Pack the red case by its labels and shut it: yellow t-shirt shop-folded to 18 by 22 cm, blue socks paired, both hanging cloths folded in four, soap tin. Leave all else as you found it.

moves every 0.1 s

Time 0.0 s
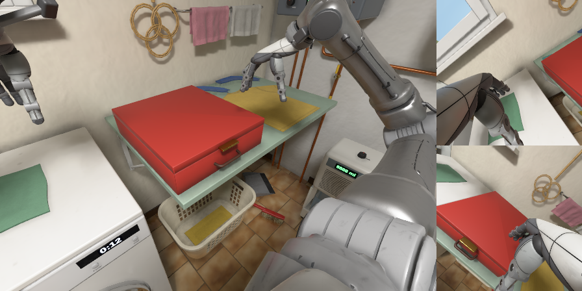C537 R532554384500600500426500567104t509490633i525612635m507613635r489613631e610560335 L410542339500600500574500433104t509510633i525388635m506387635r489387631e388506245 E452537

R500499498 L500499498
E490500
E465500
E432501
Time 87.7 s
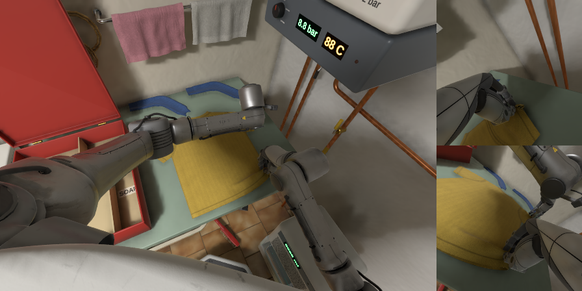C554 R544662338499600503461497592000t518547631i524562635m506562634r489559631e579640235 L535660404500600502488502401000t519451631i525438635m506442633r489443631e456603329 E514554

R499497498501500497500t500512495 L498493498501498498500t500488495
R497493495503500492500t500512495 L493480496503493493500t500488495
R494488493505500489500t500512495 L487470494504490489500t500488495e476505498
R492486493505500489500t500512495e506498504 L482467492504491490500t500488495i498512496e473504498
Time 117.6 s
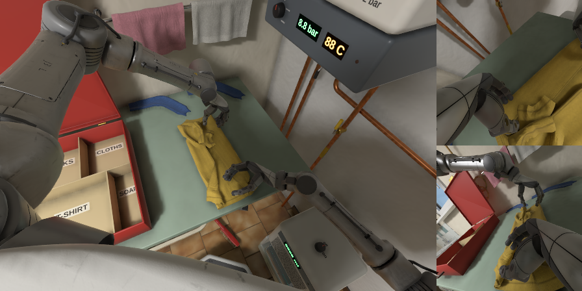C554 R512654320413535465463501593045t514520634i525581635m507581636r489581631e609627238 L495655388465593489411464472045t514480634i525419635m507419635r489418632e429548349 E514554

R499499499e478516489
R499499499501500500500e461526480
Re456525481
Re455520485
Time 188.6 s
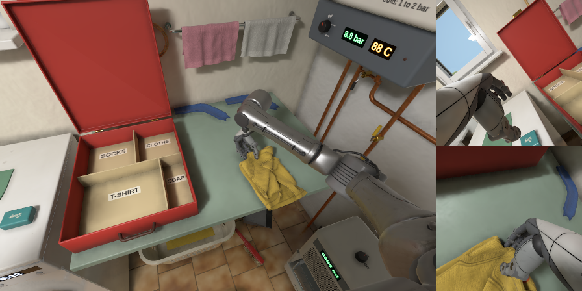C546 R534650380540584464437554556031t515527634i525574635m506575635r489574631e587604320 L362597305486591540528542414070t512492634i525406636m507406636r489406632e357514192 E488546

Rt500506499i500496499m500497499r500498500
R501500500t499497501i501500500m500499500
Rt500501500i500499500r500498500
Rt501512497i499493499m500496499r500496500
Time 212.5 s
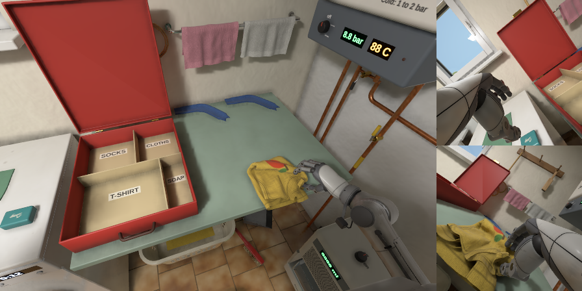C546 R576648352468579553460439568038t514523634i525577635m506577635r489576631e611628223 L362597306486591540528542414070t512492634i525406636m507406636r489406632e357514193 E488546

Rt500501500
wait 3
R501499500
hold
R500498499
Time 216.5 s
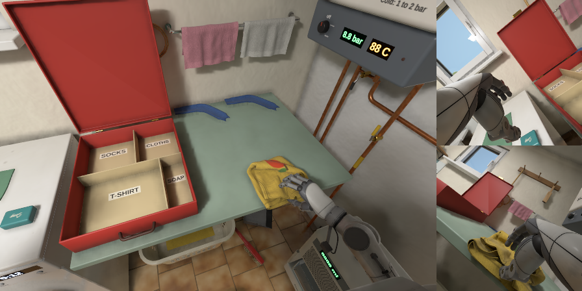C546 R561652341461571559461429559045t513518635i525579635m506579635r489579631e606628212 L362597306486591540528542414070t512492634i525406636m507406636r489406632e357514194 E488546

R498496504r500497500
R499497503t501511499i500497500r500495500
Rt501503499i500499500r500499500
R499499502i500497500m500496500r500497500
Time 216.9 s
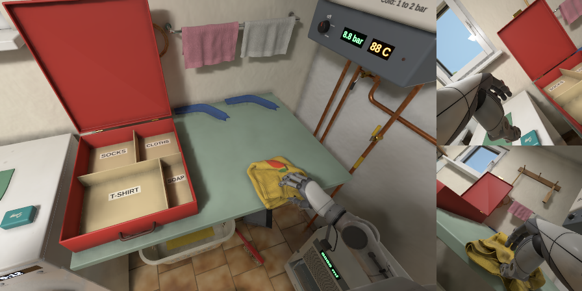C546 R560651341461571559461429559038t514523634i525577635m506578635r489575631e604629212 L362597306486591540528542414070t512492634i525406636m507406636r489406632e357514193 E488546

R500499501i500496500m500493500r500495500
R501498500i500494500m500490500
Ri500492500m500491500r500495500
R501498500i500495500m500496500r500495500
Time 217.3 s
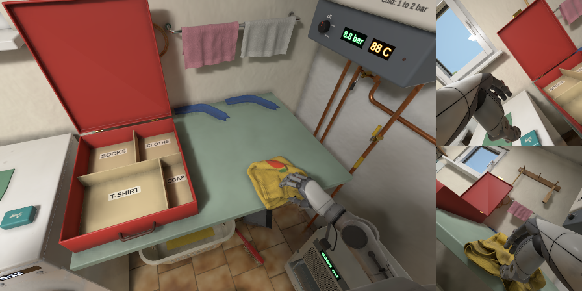C546 R560650342460570559461429559032t514521634i525569635m506567635r489569632e604629212 L362597306486591540528542414070t512492634i525406636m507406636r489406632e357514193 E488546

R500498500i500496500m500496500r500495500
Ri500495500m500496500r500494500
R500499500r500494500
R501498500i500495500m500496500r500494500
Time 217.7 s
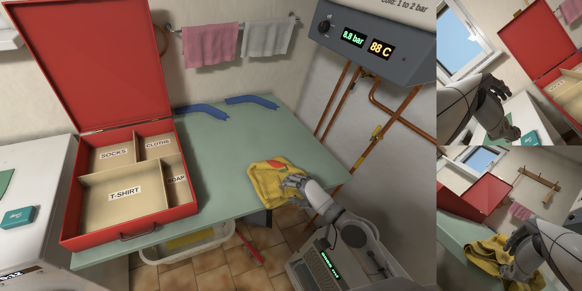C546 R560650342460570559461429559027t514520634i525564635m506563635r489562632e604629213 L362597306486591540528542414070t512492634i525406636m507406636r489406632e357514193 E488546

Ri500495500m500496500r500494500
Ri500495500m500496500r500494500
Ri500495500m500495500r500494500
Ri500495500m500495500r500494500
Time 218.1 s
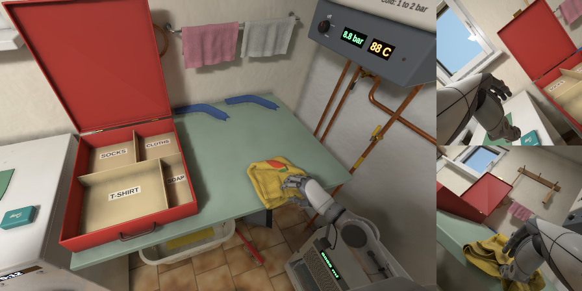C546 R560649342460570559461429559022t514520634i525558636m506558635r489555632e604630213 L362597306486591540528542414070t512492634i525406636m507406636r489406632e357514193 E488546

Ri500495500m500495500
R500499499i500494499m500495500
R500494499i500495499m500495500
R500489500t501512499i499496498m500499499
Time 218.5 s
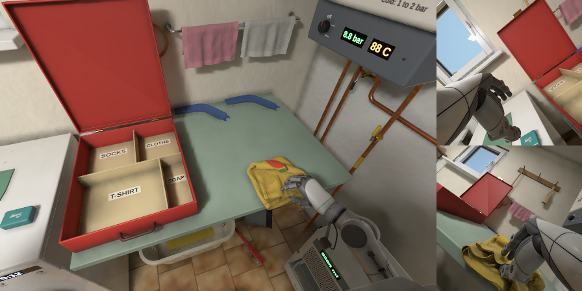C546 R560648342460570559461429559015t514521634i525552635m506552635r489552632e604630213 L362597306486591540528542414070t512492634i525406636m507406636r489406632e357514193 E488546

R500487501t502523496i497491496m500497497
R500486501t503532492i496487494m499494496
R500486500t500500501i501502501m500499501
R499486500t500502501i500502501m500502502
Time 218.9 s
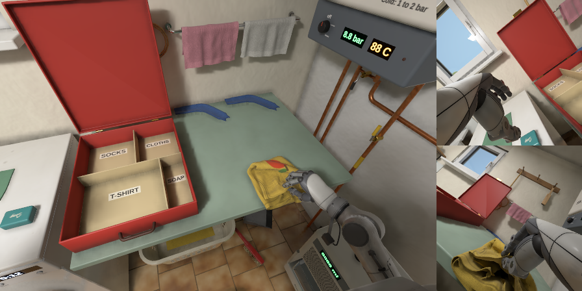C546 R559642342461570559461429559000t516534633i524549634m506550634r489552632e602631213 L362597306486591540528542414070t512492634i525406636m507406636r489406632e357514193 E488546

R499487500t501514497i498495498m500499500
R500488500t503526492i497488495m500494497
R501492500t503526490i497486493m500493496
Rt502525490i498484492m500492496
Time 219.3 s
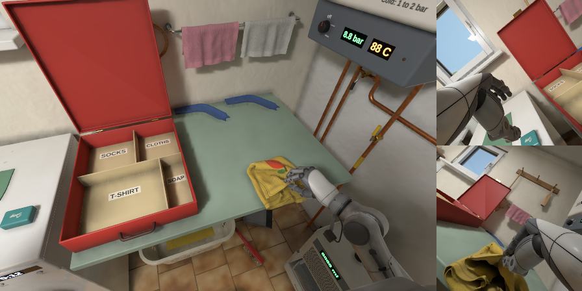C546 R559638343461571559461429559000t517538633i521552635m507551635r489552632e601632214 L362597306486591540528542414070t512492634i525406636m507406636r489406632e357514193 E488546

Rt503525490m499492496
Rt502525490
Rt503525490i497485493
Rt503525490
Rt503526490
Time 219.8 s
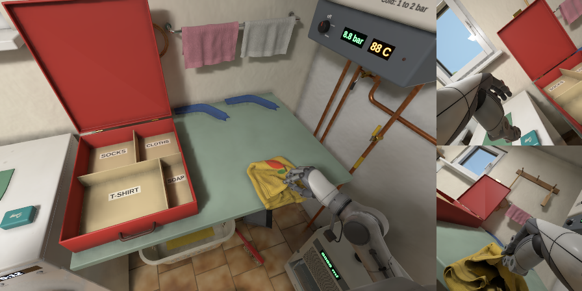C546 R559638343460570559461429559000t517538633i525549634m508551635r489552632e601632214 L362597306486591540528542414070t512492634i525406636m507406636r489406632e357514193 E488546

Rt503527490
Rt503527490i495487494
Rt503527490
R499495499t503527489
R498488500499501500500t503526489
R496484500498501499500t503526489
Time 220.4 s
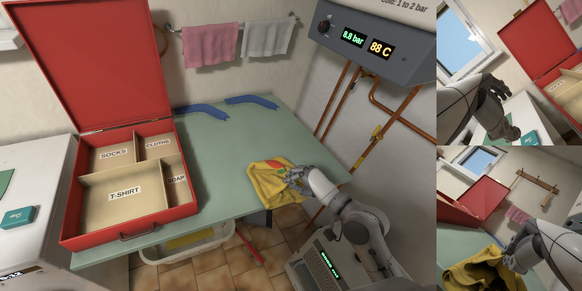C546 R558636343461571559461429559000t517539634i524550634m508551635r489552632e599633215 L362597306486591540528542414070t512492634i525406636m507406636r489406632e357514193 E488546

R493483499498501498500t503526489e481511506
R490487497498502499500t503526489
R486494494498502499500t503526489
R485498493499502499500t503526489
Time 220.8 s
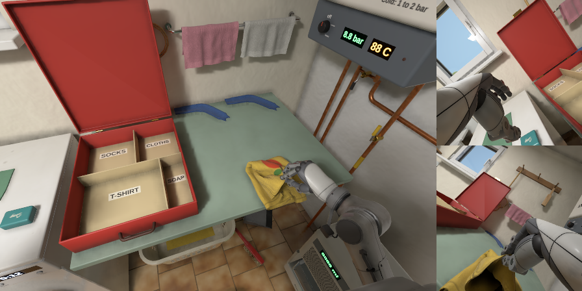C546 R554631342464574557461432563000t517539634i524550634m508551635r489552632e590637216 L362597306486591540528542414070t512492634i525406636m507406636r489406632e357514193 E488546

R485500493t503526489
R488500494500501500500t503526489
R491500495500501500500t503526489e489502496
R495500496t503526489e496500497
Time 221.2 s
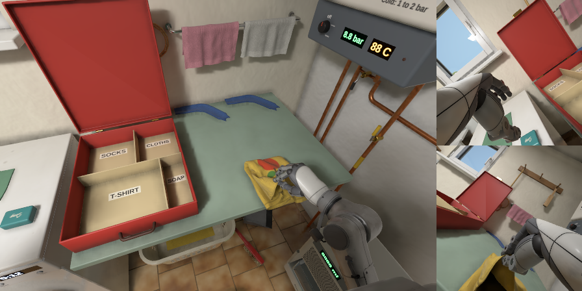C546 R548631340465574558462433563000t517539634i524550634m508551635r489552632e583639214 L362597306486591540528542414070t512492634i525406636m507406636r489406632e357514193 E488546

Rt503526489e499500498
Rt503526489
Rt503526489
Rt503526489
Rt503526489
Rt503526489
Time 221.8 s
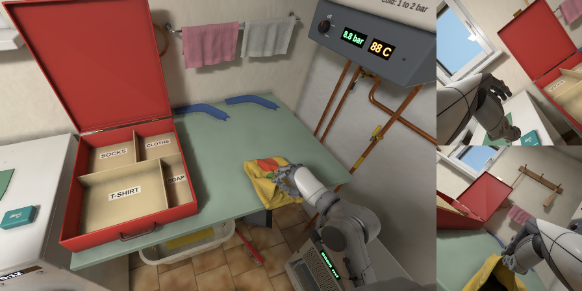C546 R548631339465574558462433563000t517539634i524550634m508551635r489552632e583639214 L362597306486591540528542414070t512492634i525406636m507406636r489406632e357514193 E488546

R500501498499501500500t503526489e501499499
R497505496t503526489e501497494
R494509494500502500500t503526489e501496490
R493512493t503526489e502496488
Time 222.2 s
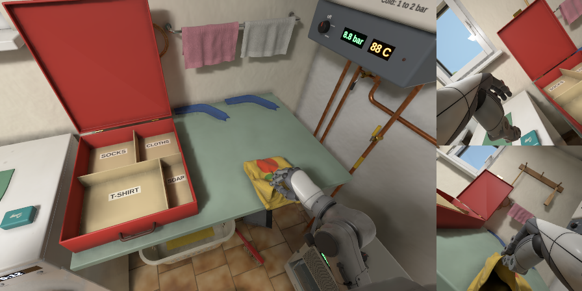C546 R546634338467574558464433565000t517539634i524550634m508551635r489552632e583638211 L362597306486591540528542414070t512492634i525406636m507406636r489406632e357514193 E488546

R494513493501502500500t503526489e502496488
R497514493t503526489e499496488
R498515494500502500500t503526489e501495490
R499514495t503526489e504495491
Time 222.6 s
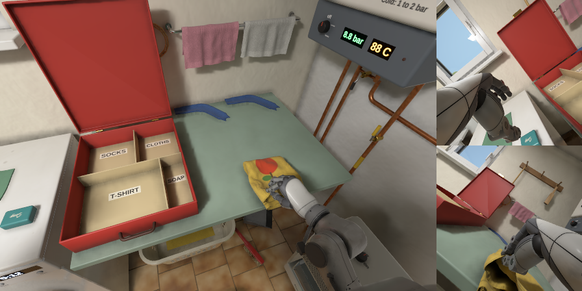C546 R544641336468574559465433566000t517539634i524550634m508551635r489552632e583636207 L362597306486591540528542414070t512492634i525406636m507406636r489406632e357514193 E488546

R500514495500502500500t503526489e502496492
R501514495t503526489e498497492
R501512496500501501500t503526489e497498493
R502510497t503526489
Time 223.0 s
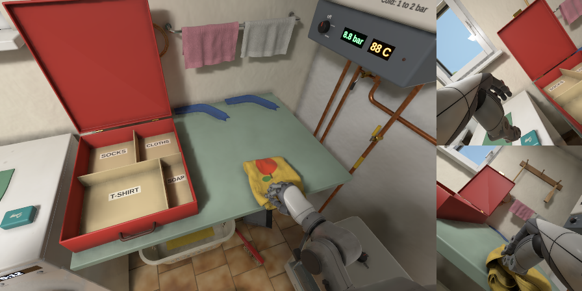C546 R544646334469574560467433566000t517539634i524550634m508551635r489552632e583635203 L362597306486591540528542414070t512492634i525406636m507406636r489406632e357514193 E488546

R502507497500501500500t503526489
Rt503526489
Rt503526489
Rt503526489
Rt503526489
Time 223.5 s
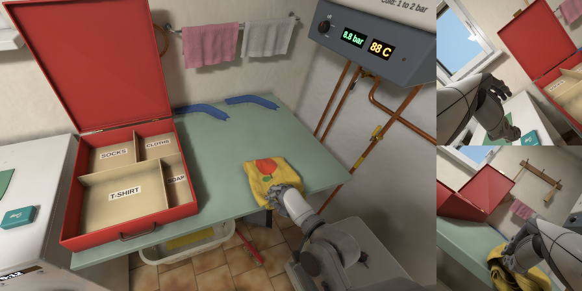C546 R544648333470574560467433566000t517539634i524550634m508551635r489552632e583634202 L362597306486591540528542414070t512492634i525406636m507406636r489406632e357514193 E488546

R502500500t503526489
R504501501499499500500t503526489
R506502502498498499500t503526489
R507503502498497499500t503526489
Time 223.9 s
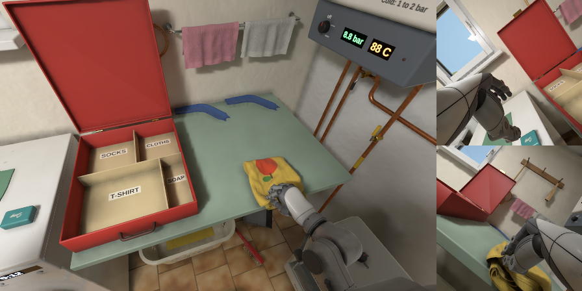C546 R545648334469575558465434567000t517539634i524550634m508551635r489552632e585634204 L362597306486591540528542414070t512492634i525406636m507406636r489406632e357514193 E488546

R507503502498498499500t503525490i496487494m498492496
R505500501t501516494i499499499m498500498r500506500
R502498499t499501499i501511501m499511500r500513500
R500497499t499493501i500520502m499517500r500516501
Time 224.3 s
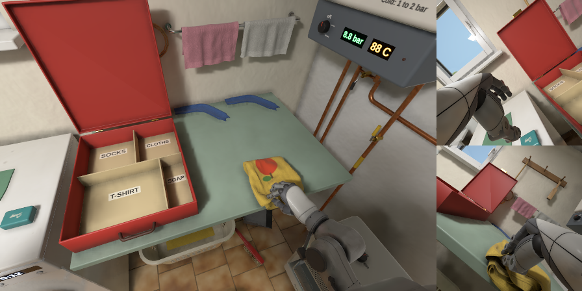C546 R546649334469576556464436567000t517540633i525555636m507557635r489560632e589634205 L362597306486591540528542414070t512492634i525406636m507406636r489406632e357514193 E488546

R501497499t498490501i500519501m499517500r500510500
R501497499i500514499r500508499
R502496497499499499500t500501500i500500499m499500500r500500499
R505490492494496496500t500501500i500499499m500500501r500503500
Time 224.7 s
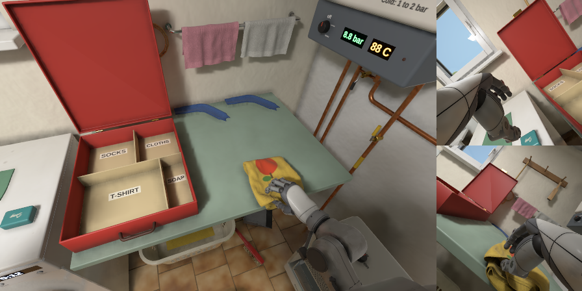C546 R547647333469578555462437568021t516532634i525569635m506569635r489568631e589634205 L362597306486591540528542414070t512492634i525406636m507406636r489406632e357514193 E488546

R508485488490494494500t500498500i500501500m500502500r500504500
R510485490490492494500t499493500i500507500m500507500r500508500
R513488496492490495500t498490500i500510501m500510500r500510500
R519490503495487497500t498489500i500511500m500511500r500511500
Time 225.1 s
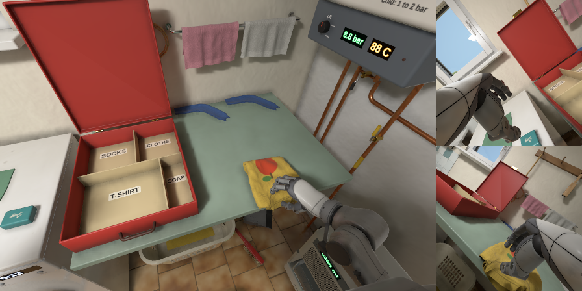C546 R551642330470587540448450569036t514525634i525577636m506577635r489578631e604629211 L362597306487591540528542414070t512492634i525406636m507406636r489406632e357514194 E488546

R526492508498485499500t500499500i500501500m501500500r501500500e573457532
R531494509499485499500t500499500i500501500m501500500r501500500e573444533
R532496509500486501500t500498500i500502500m500502500r500502500e565436530
R530500507504491505500t499493500i500508500m500508500r499508500e549440520
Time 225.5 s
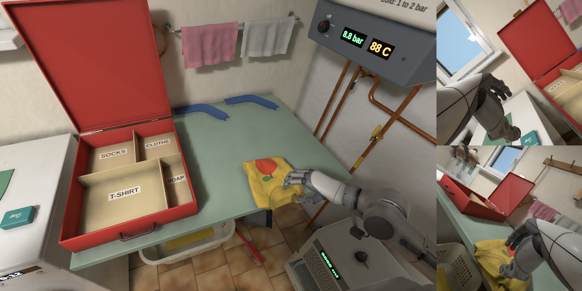C546 R563640333462587533435450557043t514522634i525580635m507580635r489581631e633607224 L362597305486591540528542414070t512492634i525406636m507406636r489406632e356514193 E488546

R530504505507497509500t498490500i500510500m500511500r499510500e526461505
R532507504508500511500t498490500i500510500m500510500r500510500e495503487
R532508503509499512500e470538479
R527510501510498512500
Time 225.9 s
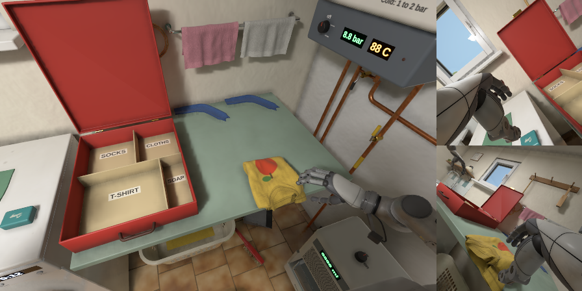C546 R576643336449575543443434548064t512511634i525591635m507591635r489592631e634605221 L362597305486591540528542414070t512492634i525406636m507406636r489406632e356514193 E488546

R521511499510499513500
R514514498510501513500
R509517497510503512500
R506518496509503511500
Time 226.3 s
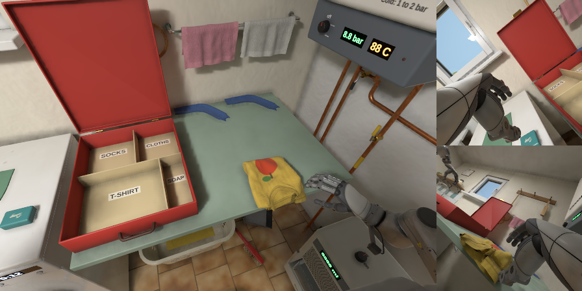C546 R582648336439557555457418538065t512510634i525592635m507592635r489592631e617622217 L362597306486591540528542414070t512492634i525406636m507406636r489406632e356514193 E488546

R504518495509504510500
R503517496507503508500
R501514497505502506500
R501508498503501504500
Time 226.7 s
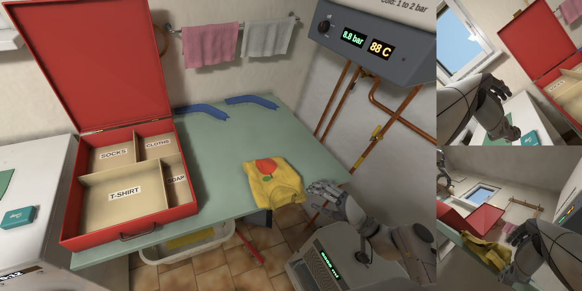C546 R583654335435544562469410531065t512510634i525592635m507592635r489592631e605631218 L362597306486591540528542414070t512492634i525406636m507406636r489406632e356514193 E488546

hold
hold
hold
L502500500
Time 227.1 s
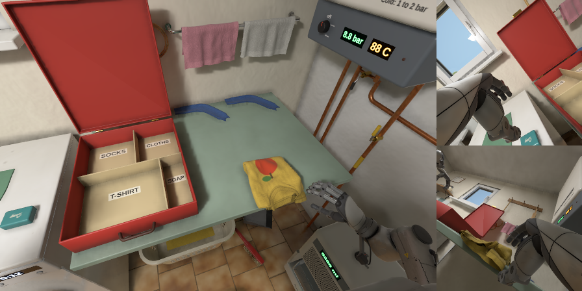C546 R583654335435543563469410530065t512510634i525592635m507592635r489592631e603632219 L362597306486591540528542414070t512492634i525406636m507406636r489406632e356514193 E488546

L504501503500501500500
L509503507500503501500
L514506512501504502500
L519508517501506502500
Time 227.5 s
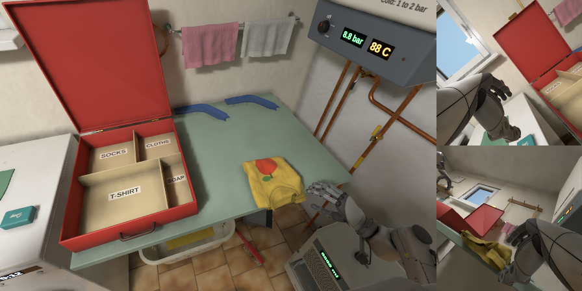C546 R583654335435543563469410531065t512510634i525592635m507592635r489592631e603632219 L367599310487590541524543413070t512492634i525406636m507406636r489406632e354516198 E488546

L524510521501507502500
L530512524501508503500
L537514526502510503500
L543514527503511503500
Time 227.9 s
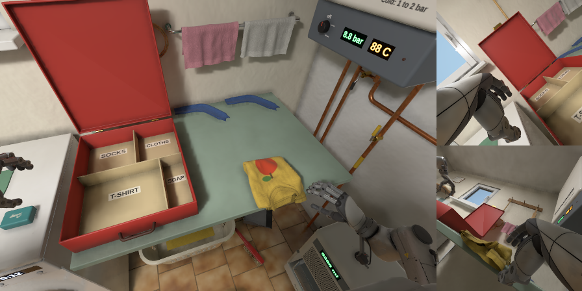C546 R583654335435544563469410531065t512510634i525592635m507592635r489592631e603632219 L380605321489589545510546412070t512492634i525406636m507406636r489406632e348524212 E488546

L549515527503511503500
L555515527503511502500
L561514525504512502500
L566512523505512501500
